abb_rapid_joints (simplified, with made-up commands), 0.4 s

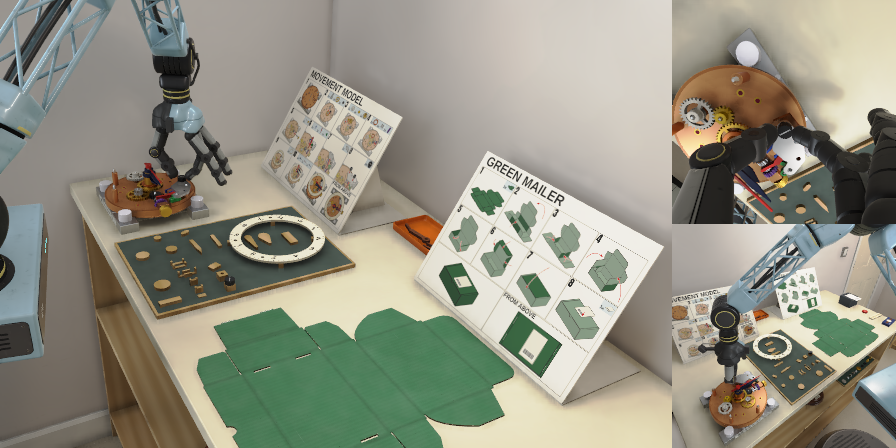R joints -36 41 26 98 -24 46 98, 457 569 87, 0 0 -100, 91 -42 0, 16, tips 0 -20 175, 30 105 172, 0 19 178, -30 107 170. Torso joints 523. Base. Camera 290 -1028 804, 29 83 -47, 95 -31 5
MoveAbsJ [-36.0,41.3,26.4,98.0,-23.6,46.2,98.3], v10, fine, tool0;
g_MoveTo 15.8;
Set_thumb [0.0,-19.6,174.9];
Set_index [30.3,104.8,171.6];
Set_middle [0.0,19.5,177.9];
Set_ring [-30.3,106.7,170.5];
Set_torso [523.5];
Set_base [0.0,0.0,0.0];

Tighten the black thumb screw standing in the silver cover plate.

MoveAbsJ [-28.8,44.5,37.2,98.0,-33.8,49.3,59.2], v150, fine, tool0;
g_MoveTo 20.8;
Set_thumb [0.0,-22.9,175.4];
Set_index [30.3,111.9,167.0];
Set_middle [0.0,21.4,177.0];
Set_ring [-30.3,112.8,166.4];
Set_base [0.1,0.2,0.0];
